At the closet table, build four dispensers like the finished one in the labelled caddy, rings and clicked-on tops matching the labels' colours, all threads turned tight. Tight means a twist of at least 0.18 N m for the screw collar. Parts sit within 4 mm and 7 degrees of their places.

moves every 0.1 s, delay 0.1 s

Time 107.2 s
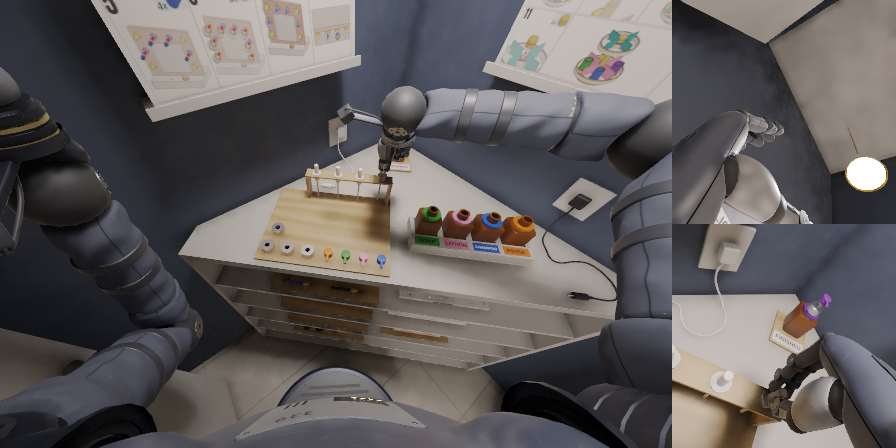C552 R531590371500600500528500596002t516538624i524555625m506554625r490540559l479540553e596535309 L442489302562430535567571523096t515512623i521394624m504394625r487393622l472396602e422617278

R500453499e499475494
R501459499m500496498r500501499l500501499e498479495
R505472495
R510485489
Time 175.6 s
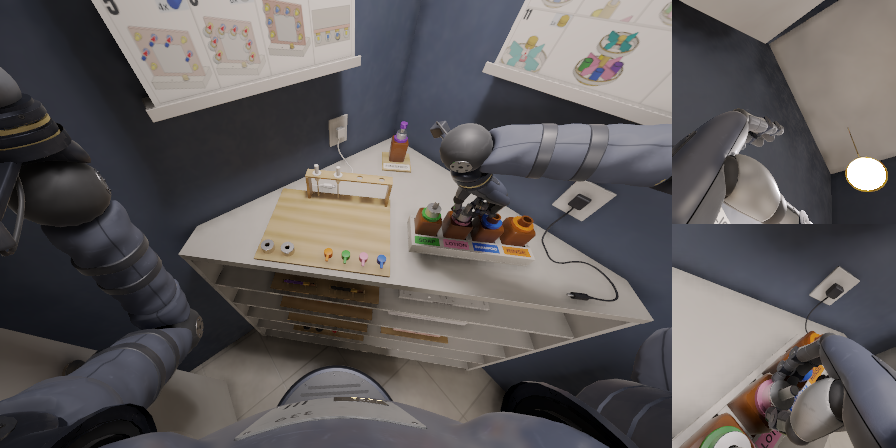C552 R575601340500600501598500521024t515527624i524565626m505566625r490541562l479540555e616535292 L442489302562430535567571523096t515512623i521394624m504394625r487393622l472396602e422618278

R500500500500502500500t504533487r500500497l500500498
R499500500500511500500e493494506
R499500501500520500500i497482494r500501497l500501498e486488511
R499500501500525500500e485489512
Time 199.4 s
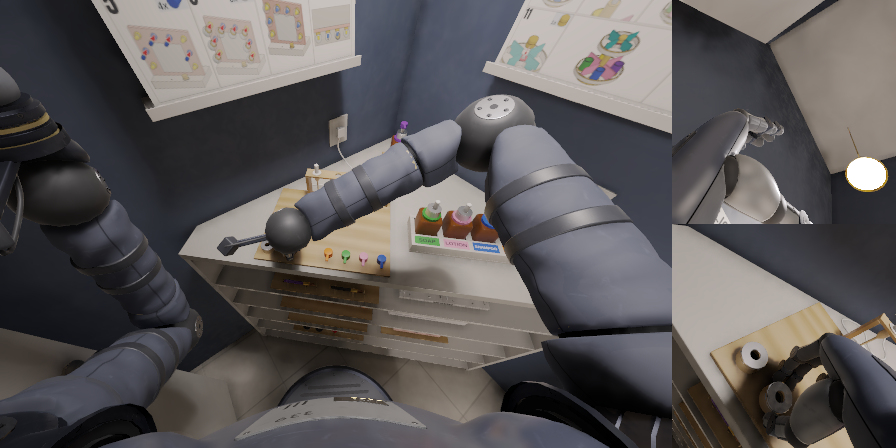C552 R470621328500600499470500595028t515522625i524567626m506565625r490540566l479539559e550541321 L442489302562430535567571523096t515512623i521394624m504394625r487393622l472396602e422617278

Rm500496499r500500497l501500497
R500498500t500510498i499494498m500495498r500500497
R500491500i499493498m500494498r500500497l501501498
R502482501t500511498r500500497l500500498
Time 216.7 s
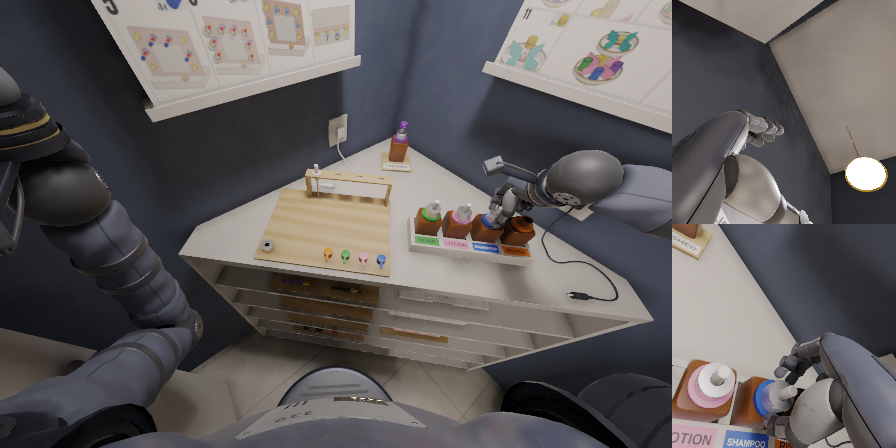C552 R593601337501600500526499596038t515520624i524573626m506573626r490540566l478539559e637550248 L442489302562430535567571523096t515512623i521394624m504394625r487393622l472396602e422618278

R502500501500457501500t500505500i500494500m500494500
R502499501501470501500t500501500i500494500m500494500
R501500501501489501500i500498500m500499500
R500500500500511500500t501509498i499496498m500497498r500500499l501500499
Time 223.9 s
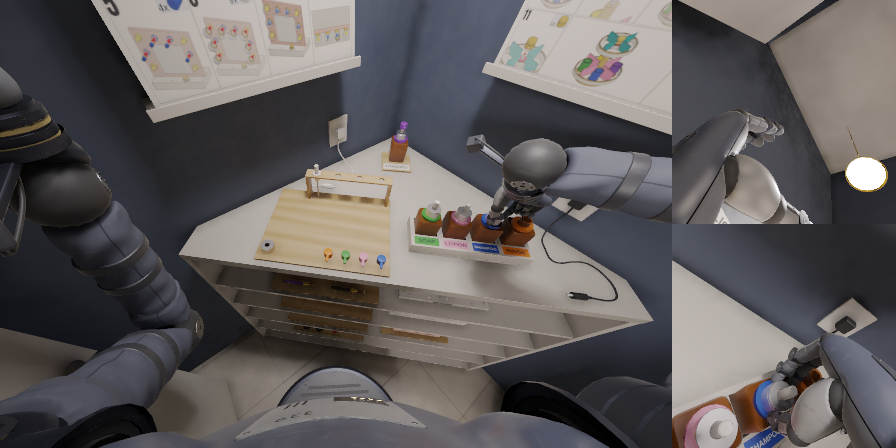C552 R593601337500600501586499551027t511523624i525566626m505565626r490543556l478542551e631541271 L442489302562430535567571523096t515512623i521394624m504394625r487393622l472396602e422618278

Rt501497500i499504500m500504500
Rt502494500i499508500m500508500r500499502l500499501
Rt503496500i500507499m501507499r500497503l501497503
Rt503499500i500504499m501504499r500498506l500499504
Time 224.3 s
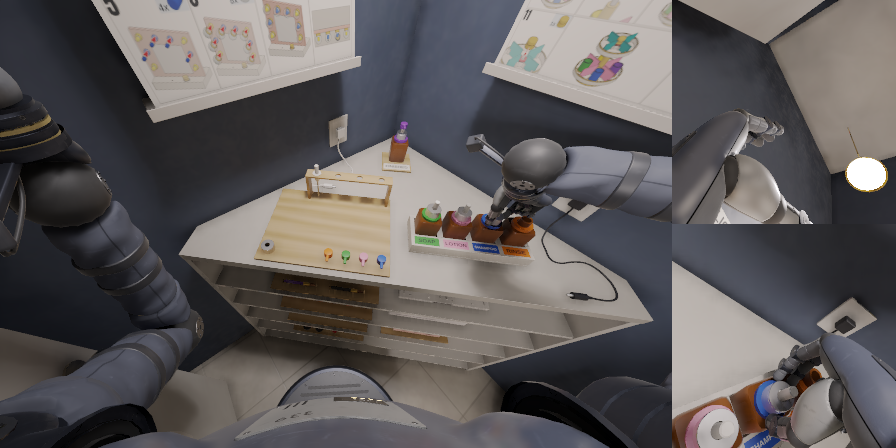C552 R593601337500600501586499551039t513519624i524573626m505573626r490541558l478540552e631540271 L442489302562430535567571523096t515512623i521394624m504394625r487393622l472396602e423618278

R500499500i500500499r500499504l500499503
R500493500t501502500m501500500l500501504
R499483500r500500502
R495470501500499500500
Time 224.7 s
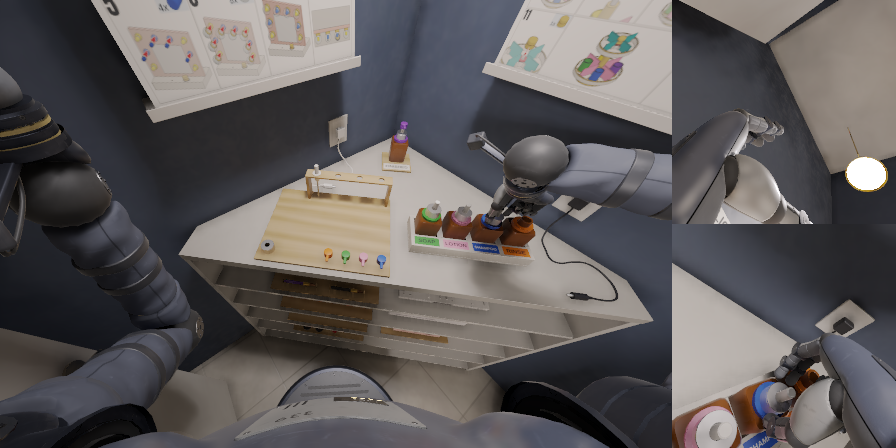C552 R593598337500600501586499551038t515520624i524573625m506574625r490540562l478540557e631540270 L442489302562430535567571523096t515512623i521394624m504394625r487393622l472396602e423618278

R489460504500497500500r500500502l500500501
R477461509500493500500r500500502
R465468514499490500500t500504500i500497500m500496500r500500503l501499502e484476522
R457477517499488500500t500505500i500496500
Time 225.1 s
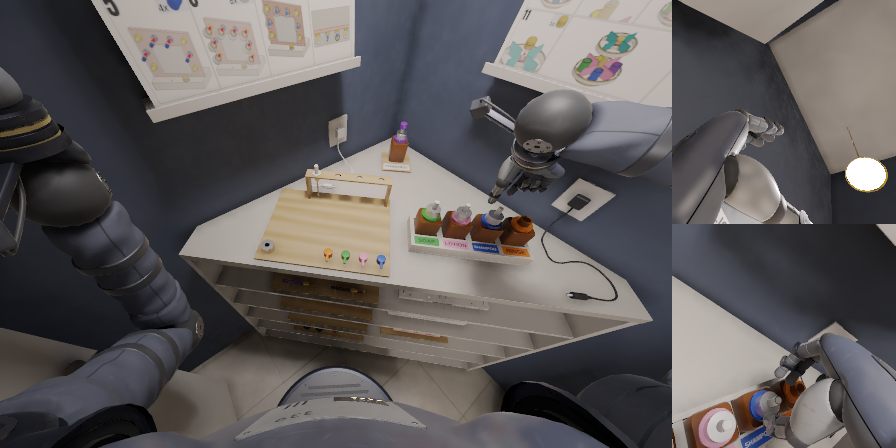C552 R584582341500600501581499558036t515521624i524573625m506573625r490540565l478540559e627533276 L442489302562430535567571523096t515512623i521394624m504394625r487393622l472396602e422618278

R453485519500487500500m500496500
R452492519500487500500t500504500i500496500m500496500
R452497519500487500500t500504500i500496500m500496500
R451501519500486500500t500499500i500501500m500501500
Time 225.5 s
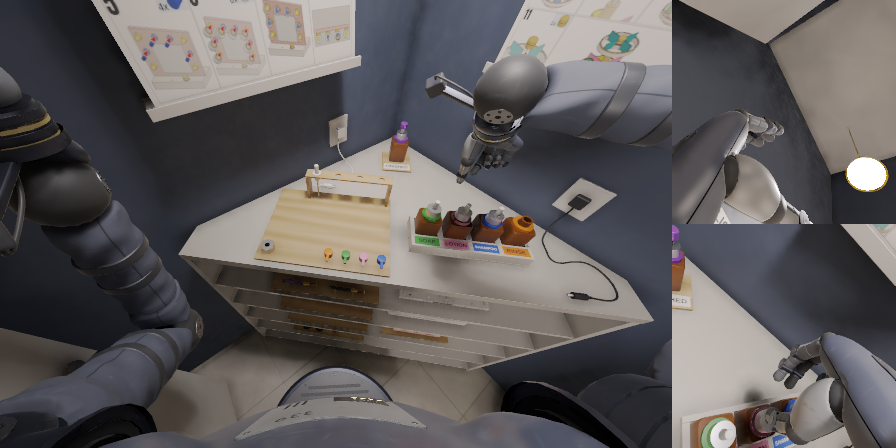C552 R563578349501600500569499573025t515527624i524567625m506567625r490540566l479539560e615526289 L442489302562430535567571523096t515512623i521394624m504394625r487393622l472396602e422618278

R451503519500486501500t501504499i500499500m500498500r500500499l500500499e470491527
R451504519500487501500t500501500i500498500r499500500l500499500
R451505518500487500500t500503500i500499500m500499500
R451507518500486500500t500506499i500497500m500497499r500500498l500500498
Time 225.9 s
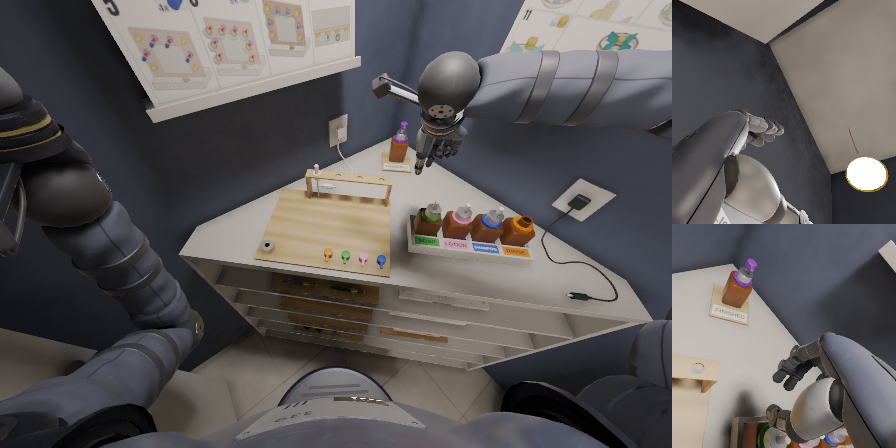C552 R542580357501600500553500585022t515529624i524566625m506566625r490540566l479539560e602523301 L442489302562430535567571523096t515512623i521394624m504394625r487393622l472396602e423618278

R452508519501486501500t500501500i499500500m500499500r501500500l500501500
R452508519501486501500t500503499i500498499m500497499r500500499l500500499
R452508519500487500500t500496501i500500501m500501501r500500501l500500501
R452507519500487500500i500500501
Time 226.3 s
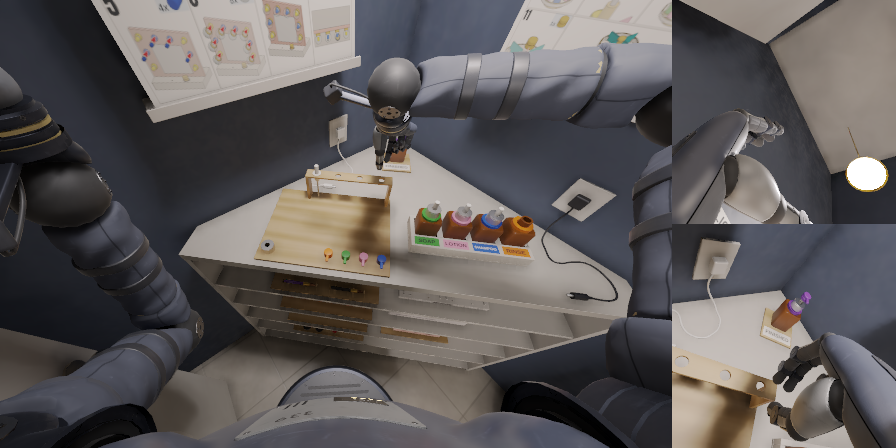C552 R521583366501600500534500594018t515532624i524565625m506564625r490540565l478539559e587525310 L442489302562430535567571523096t515512623i521394624m504394625r487393622l472396602e423618278

R452508519500487501500
R452508519501486501500
R452508518501486500500
R455508517500487500500
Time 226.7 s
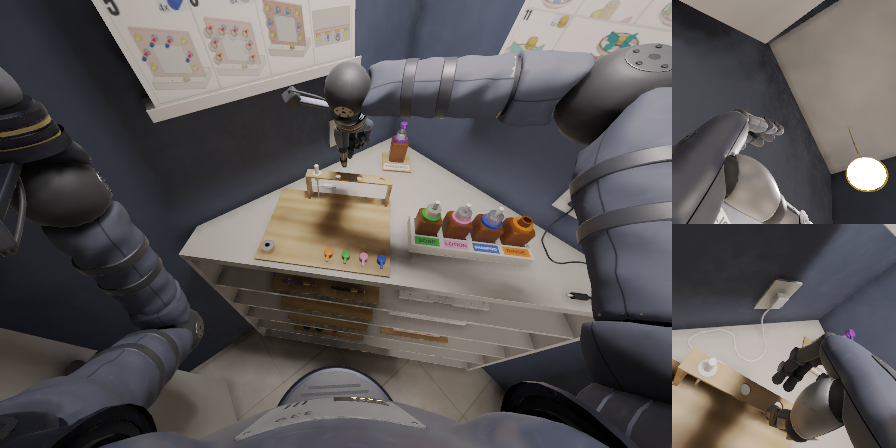C552 R500587374501600499514500599022t515528624i523565626m506565625r490540566l478539559e571529317 L442489302562430535567571523096t515512623i521394624m504394625r487393622l472396602e423618278

R459509516500489501500
R470510512501492501500
R483509507501495501500
R494506504
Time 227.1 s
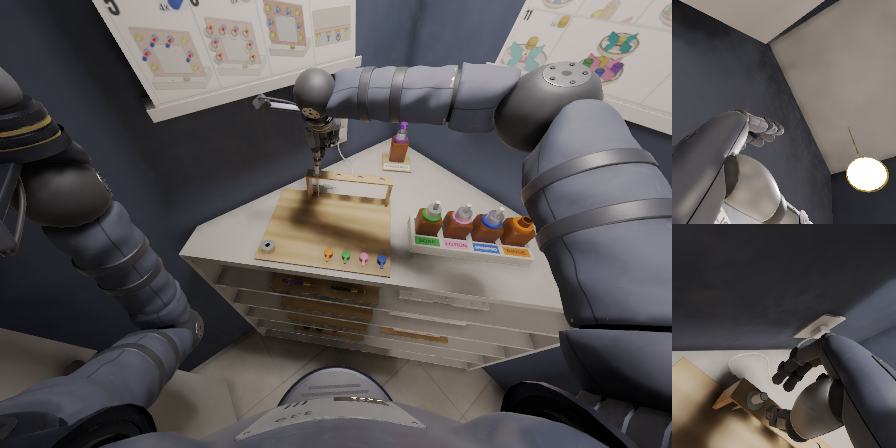C552 R487591379500600499502501600022t515528624i523565626m506565625r490540566l478539559e560533319 L442489302562430535567571523096t515512623i521394624m504394625r487393622l472396602e423618278

hold
hold
hold
R500505498
R500511496501500499500t500505500i500495500m500495500
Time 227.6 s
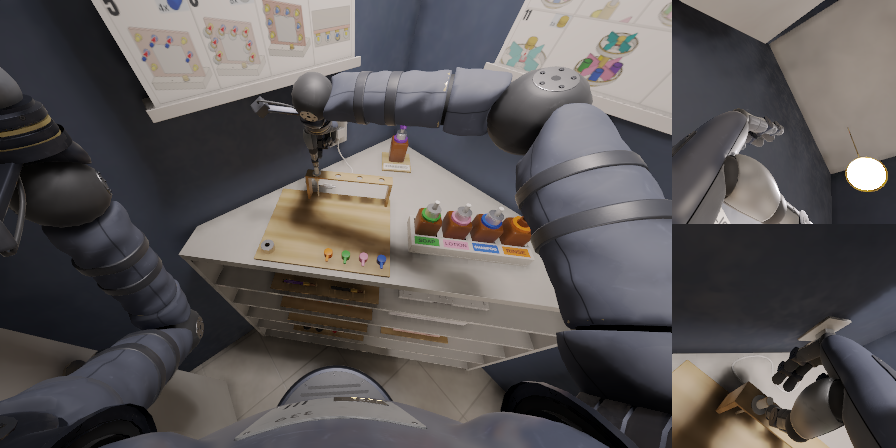C552 R487592379500600500502500600022t515528624i523565626m506565625r490540566l478539559e560534319 L442489302562430535567571523096t515512623i521394624m504394625r487393622l472396602e423618278

R500515496t500506500i500494500
R500514498i500493500m500494500
R500509500t500505500i500493500m500494500
Rt500504500i500493500m500494500
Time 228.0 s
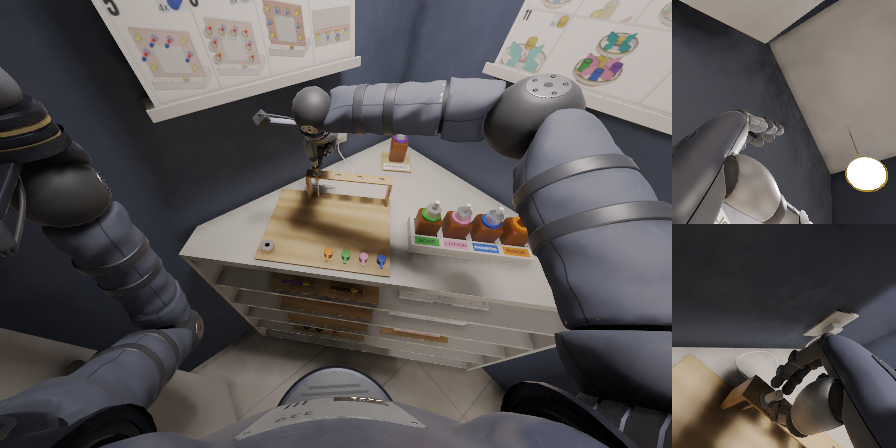C552 R487597378501600501501499600010t515534624i523558626m506559626r490540566l478539559e559536320 L442489302562430535567571523096t515512623i521394624m504394625r487393622l472396602e423618278

Rt500505500i500493500m500494500
Rt500501500i500497499
Rt501506498i499496498m500498498
Rt501511496i499495497m500497497r500500497l501500498
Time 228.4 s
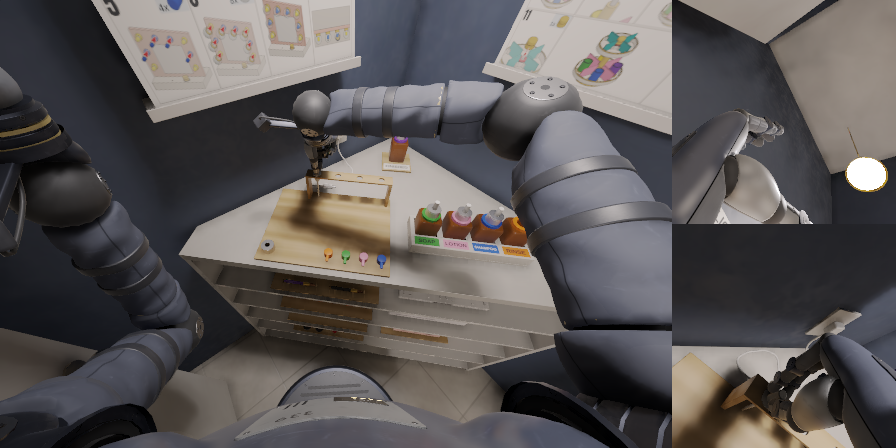C552 R487598378501600501501499600004t515535625i524554626m506554626r490540566l478539559e559536320 L442489302562430535567571523096t515512623i521394624m504394625r487393622l472396602e423618278

Rt501510497m500498498
Rr500500497l501501497
Rm499496498r500500497
Rr500500497l500500498
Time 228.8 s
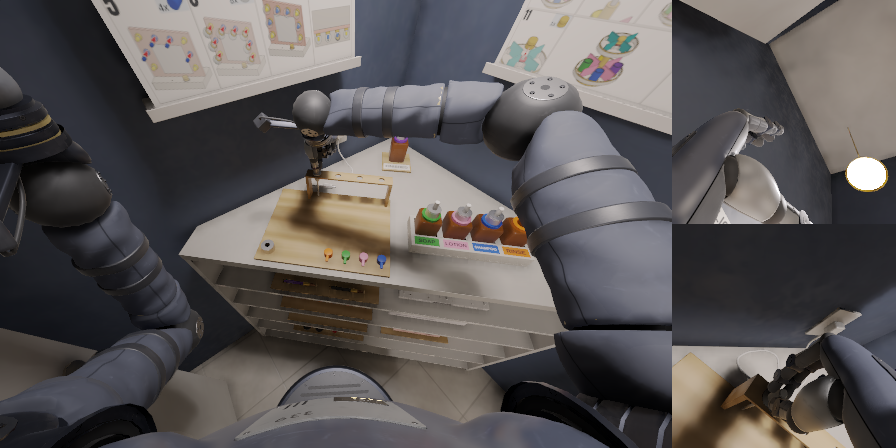C552 R487598378501600500501499600002t515537624i524553625m507555625r490540563l479540557e559536320 L442489302562430535567571523096t515512623i521394624m504394625r487393622l472396602e423618278

Rr500500497l500500498
hold
R500499500r500501497l500501498
R500492500
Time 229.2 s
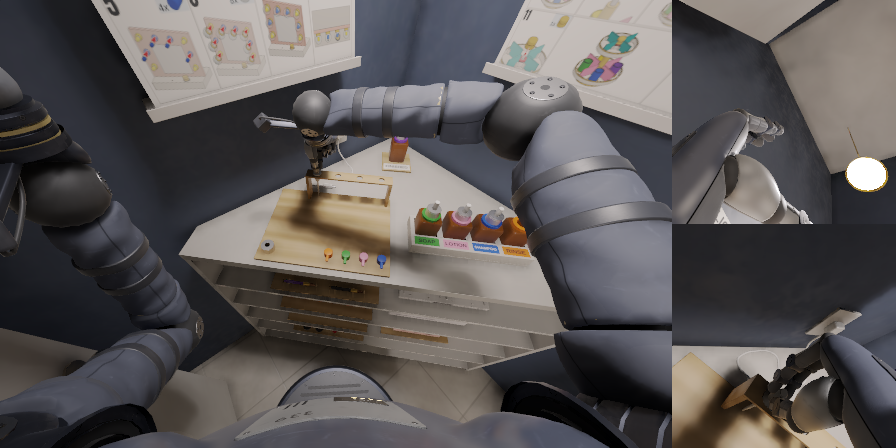C552 R487598378501600500501500600002t515537624i524553625m506555625r490540559l479540554e559536320 L442489302562430535567571523096t515512623i521394624m504394625r487393622l472396602e423618278

R500482499
R502467497502500502500r499501499l500501498
R504456494505500504500
R507454491508500506500e522475491
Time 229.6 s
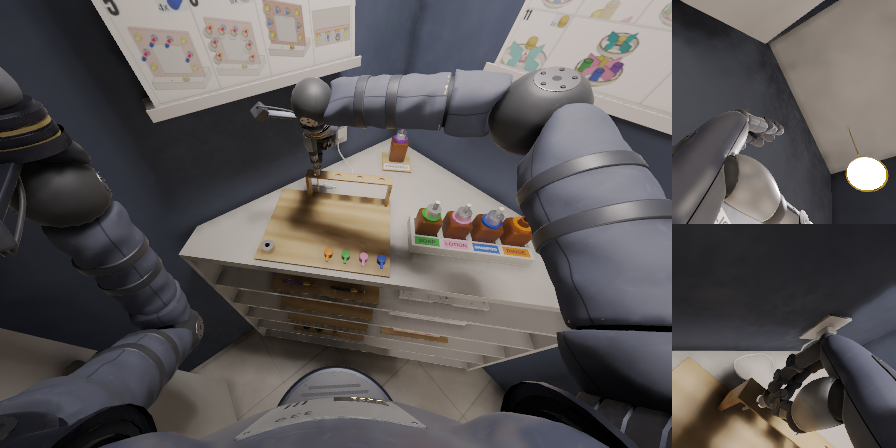C552 R487588377499600503502497600001t515537624i524553625m506555625r490541557l478541552e563530318 L442489302562430535567571523096t515512623i521394624m504394625r487393622l472396602e423618278

R510460488509500507500r500502499e525477490
R513472490506501504500
R516484492502502502500
R528492491499505500500
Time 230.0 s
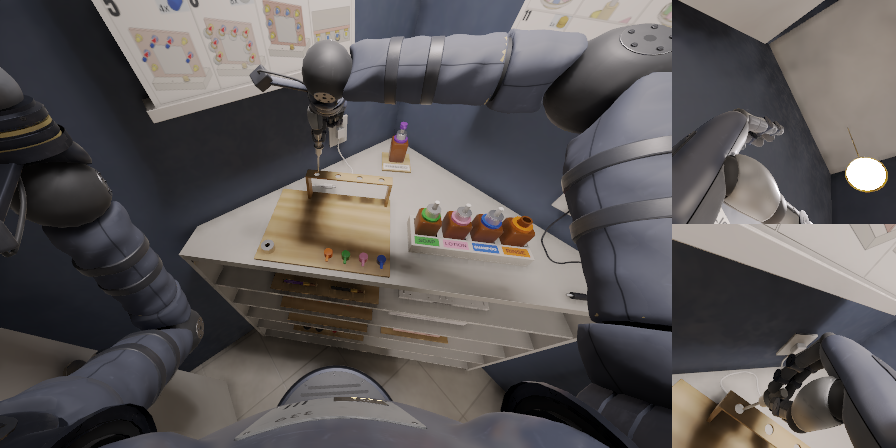C552 R491573374492599513503487599001t515537624i524553625m506555625r490543556l478542551e572523315 L442489302562430535567571523096t515512623i521394624m504394625r487393622l472396602e423618278

R541494487498507499500
R550494484497508499500
R552494482498508500500
R552495483498509499500t501509497
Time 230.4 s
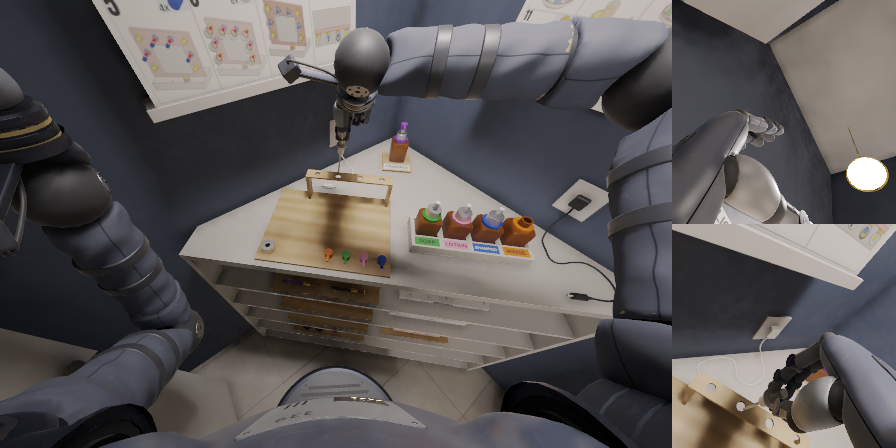C552 R509570368493599511513490599001t515537624i524553625m506555625r490543556l478542551e588521308 L442489302562430535567571523096t515512623i521394624m504394625r487393622l472396602e423618278

R551495483497509499500t502510496i498495498m500495497
R551495483497509499500t502511496i498494498
R552495483498509499500
R552495483498509499500m500495498
